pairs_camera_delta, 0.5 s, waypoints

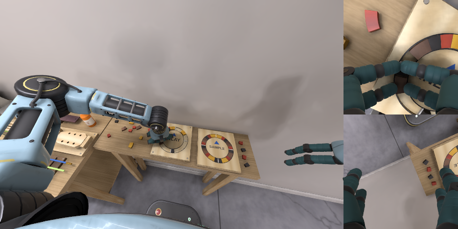R 408 155 317, 0 66 75, -82 -43 38, 112, tips 19 -66 131, 19 66 131, -19 66 131, -19 -66 131. L -61 124 595, -6 50 86, 96 -21 20, 0, tips 19 6 108, 19 -7 108, -19 -12 109, -19 12 109. Base. Camera 549, 0 -66 -75

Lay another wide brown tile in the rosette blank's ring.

R: position x=-1 y=+0 z=+0 thumb thumb_x=+0 thumb_y=+0 thumb_z=+0 index index_x=+0 index_y=+0 index_z=+0 middle middle_x=+0 middle_y=+0 middle_z=+0 ring ring_x=+0 ring_y=+0 ring_z=+0 | L: position x=+0 y=+0 z=+4 rotation rx=-0.1 ry=+1.4 rz=+1.7 thumb thumb_x=+0 thumb_y=+1 thumb_z=+1 index index_x=+0 index_y=+0 index_z=+0 middle middle_x=+0 middle_y=+3 middle_z=-2 ring ring_x=+0 ring_y=-3 ring_z=-2 | base forward=+0 left=+0 turn_left=+0.0
